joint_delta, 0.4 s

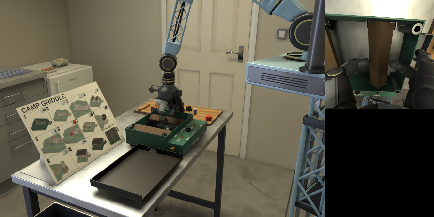R joints -22 51 6 115 -17 15 112, 564 256 70, -1 0 -100, 35 -94 0, 51, tips 0 -39 163, 30 102 173, 0 35 162, -30 102 173. Torso joints 700. Base. Camera -452 1228 611, 70 -64 -33, -68 -74 -1

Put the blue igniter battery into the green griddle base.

R506472507508507521493501t500501498i500521485m500501501r500521485
